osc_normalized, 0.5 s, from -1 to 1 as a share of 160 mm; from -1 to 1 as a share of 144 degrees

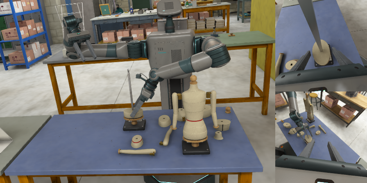R 453 -407 431, 43 52 -74, 77 -64 0, 59. L 450 -185 105, 8 -58 -81, -99 -13 0, 96. Base. Camera 1790 232 759, -90 -26 -36, -23 97 -10

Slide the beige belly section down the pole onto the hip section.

[0.000, 0.000, 0.000, 0.000, 0.000, 0.000, 0.08, -0.043, 0.326, 0.646, -0.008, -0.002, 0.005, -0.50, 0.000, 0.000, 0.000]
